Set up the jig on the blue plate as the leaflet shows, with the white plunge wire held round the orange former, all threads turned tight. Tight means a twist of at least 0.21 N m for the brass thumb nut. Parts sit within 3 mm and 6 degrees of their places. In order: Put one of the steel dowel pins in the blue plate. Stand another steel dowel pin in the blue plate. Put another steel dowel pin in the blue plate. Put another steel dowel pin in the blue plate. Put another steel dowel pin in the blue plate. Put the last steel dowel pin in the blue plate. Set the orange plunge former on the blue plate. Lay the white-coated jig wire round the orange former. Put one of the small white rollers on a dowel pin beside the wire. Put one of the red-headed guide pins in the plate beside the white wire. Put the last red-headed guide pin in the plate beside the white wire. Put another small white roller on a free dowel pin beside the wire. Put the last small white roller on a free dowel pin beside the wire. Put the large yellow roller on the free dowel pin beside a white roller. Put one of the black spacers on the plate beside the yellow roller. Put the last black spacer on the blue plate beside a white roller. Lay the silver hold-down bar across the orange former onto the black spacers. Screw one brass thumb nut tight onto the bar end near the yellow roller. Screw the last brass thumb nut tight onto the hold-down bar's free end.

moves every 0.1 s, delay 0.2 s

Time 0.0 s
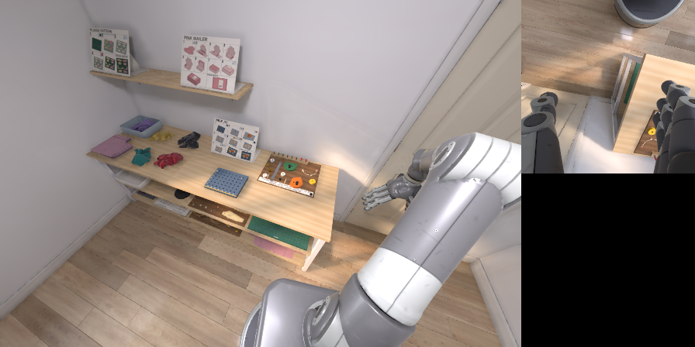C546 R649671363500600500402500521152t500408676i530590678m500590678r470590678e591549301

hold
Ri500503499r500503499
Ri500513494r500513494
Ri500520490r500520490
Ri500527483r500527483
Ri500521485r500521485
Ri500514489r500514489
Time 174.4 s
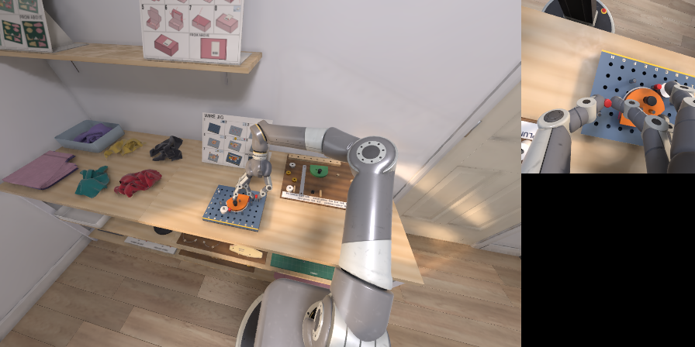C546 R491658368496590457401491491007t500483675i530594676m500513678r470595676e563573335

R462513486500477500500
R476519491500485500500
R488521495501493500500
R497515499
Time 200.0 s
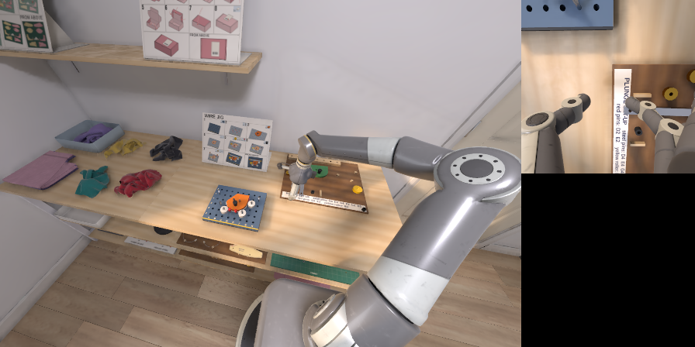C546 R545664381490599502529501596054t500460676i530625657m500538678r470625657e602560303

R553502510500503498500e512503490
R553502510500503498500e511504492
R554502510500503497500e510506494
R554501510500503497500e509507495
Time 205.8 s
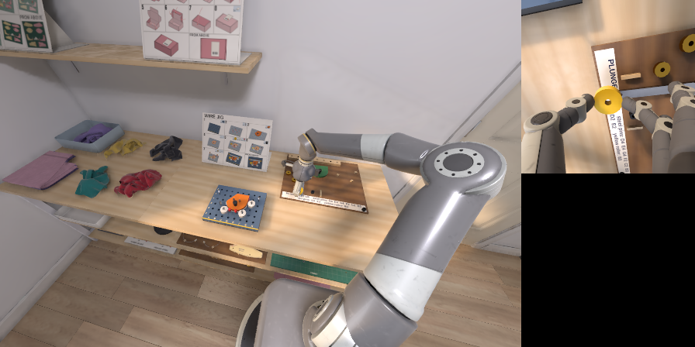C546 R543666385500600500542500591041t500467676i530599675m500531678r470598675e595559310

R447497492e477500516
R447496492e475500516
R447496493e474501516
R447496493e472502516
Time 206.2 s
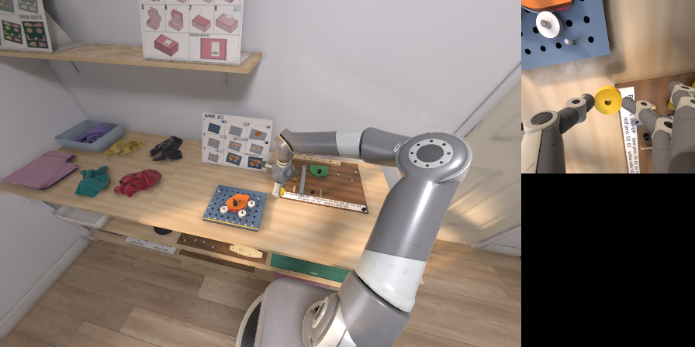C546 R519665381500600500542500591041t500467676i530599675m500531678r470598675e584558317

R447496493e471503516
R448496493e469503515
R448496492e468504514
R447496492e467506513
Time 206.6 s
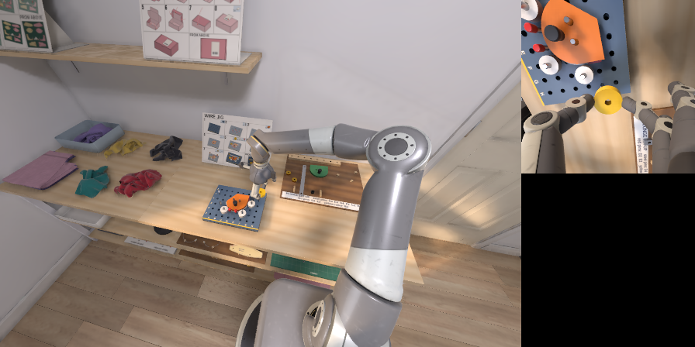C546 R495663378500600500542500591041t500467676i530599675m500531678r470598675e570560324

R447496493e465506513
R448497493e463507512
R449498492e463508510
R451501493e464511509
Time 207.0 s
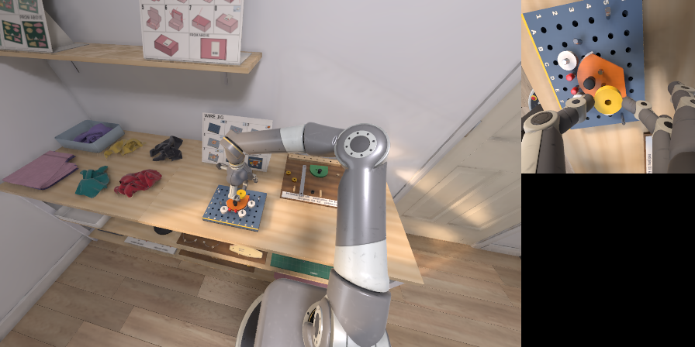C546 R469661374500600499542500591041t500467676i530599675m500531678r470598675e554562330

R456506494
R469515496
R483520498
R494514499
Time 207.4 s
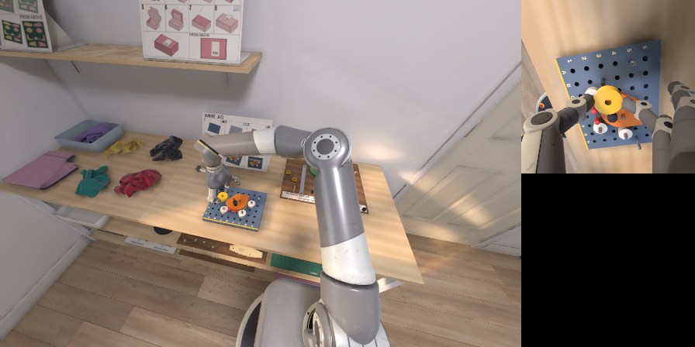C546 R453666372501600499542500591041t500467676i530599675m500531678r470598675e540567333

hold
hold
hold
R500501500
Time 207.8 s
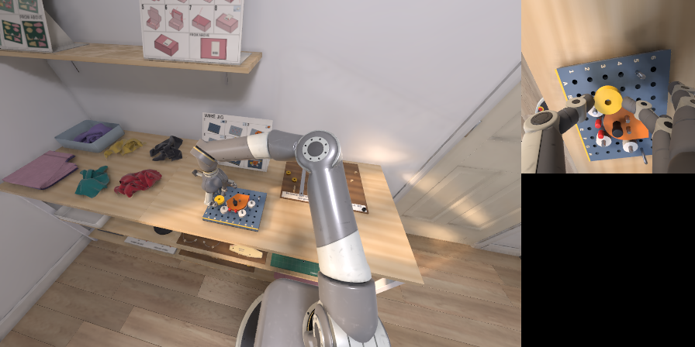C546 R451668372500600500542500591041t500467676i530599675m500531678r470598675e538569335

R500502500499500500500
R500503500
R500504500
R500505499
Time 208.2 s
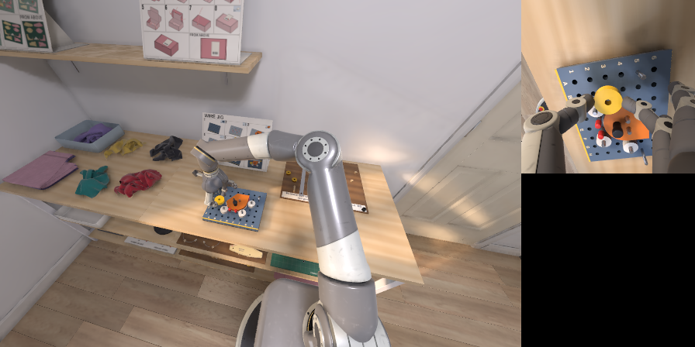C546 R451669372500600499542501591041t500467676i530599675m500531678r470598675e538570335

R501507500
R501508500
R500508500
R500508500
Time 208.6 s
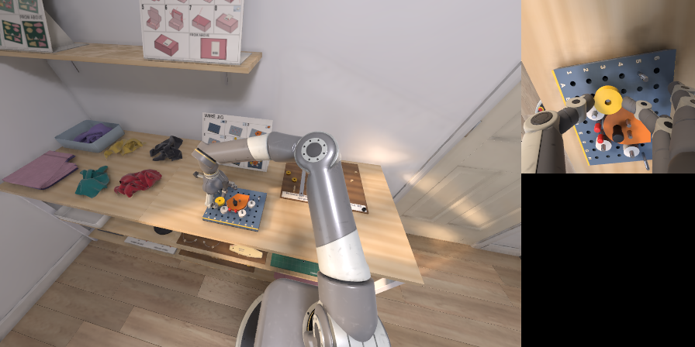C546 R452672372500600499542501591041t500467676i530599675m500531678r470598675e538571335

R500507500e500505503
R500504500e501505503
hold
R500500500
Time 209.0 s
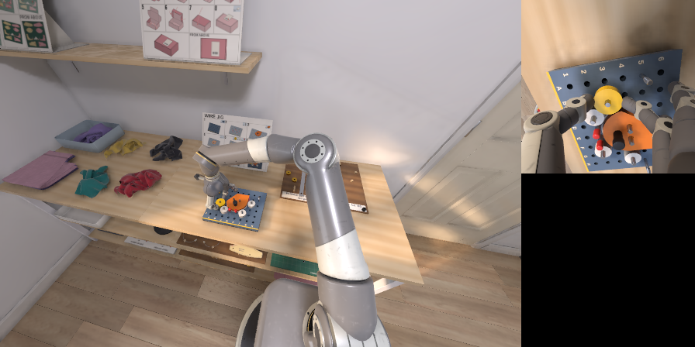C546 R452675372500600499542501591041t500467676i530599675m500531678r470598675e538573337

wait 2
Rt500508498i500499500m500489497r500499500
Rt500503499m500496499
Rt500499500i500501500m500501500r500501500
Rt500498500i500501500m500502500r500501500
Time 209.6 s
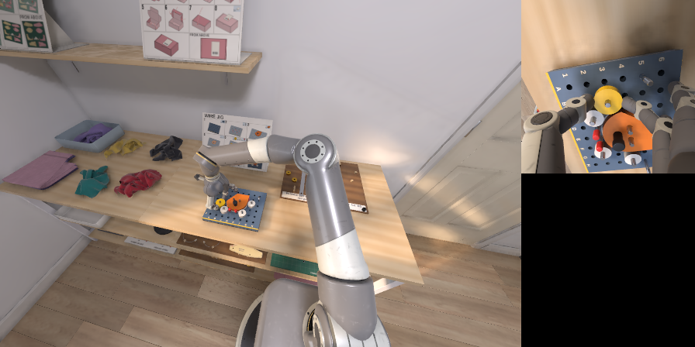C546 R451675372500600499542501591042t500466676i530598675m500531678r470597675e538573337

Rt500497500m500503500
Rt500497500
Ri500501499r500501499
Ri500513492m500501500r500513492
